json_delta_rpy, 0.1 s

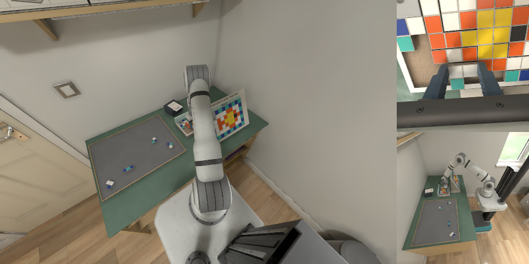R 577 -274 47, 0 0 -100, 1 -100 0, 43. Base. Head -36 51. Camera -14 106 827, 51 -37 -78, -58 -81 0

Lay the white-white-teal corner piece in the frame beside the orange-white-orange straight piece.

{"arm": {"position": {"x": 0.3, "y": -0.2, "z": -0.9}, "grip": 0.36}}
